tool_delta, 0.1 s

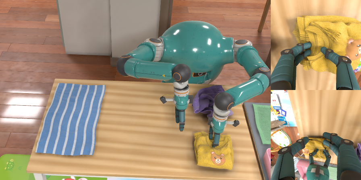R 209 1065 945, 7 97 -23, 4 22 97, 38, tips 0 -28 145, 12 27 147, -12 27 147. L 361 1164 937, 0 100 -2, -12 -2 -99, 25, tips 0 22 145, 12 -21 146, -12 -21 147. Base. Camera 1993, 1 68 73, 100 -2 0

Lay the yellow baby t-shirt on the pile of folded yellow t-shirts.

R500500500500500500501t500500500i500500500m500500500 L500498500502500500492t500496500i500504500m500505499 B500500500
